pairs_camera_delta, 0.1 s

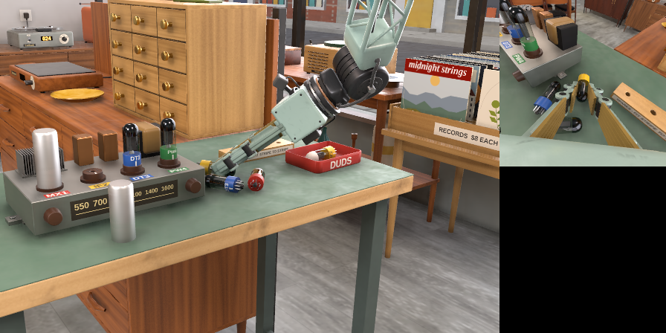R -50 -6 1175, -77 52 37, 24 -29 93, 26. Camera 393, 2 -95 -31

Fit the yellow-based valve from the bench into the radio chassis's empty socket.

position x=+0 y=-10 z=-3 rotation rx=+0.0 ry=+0.5 rz=+0.2 grip=-26
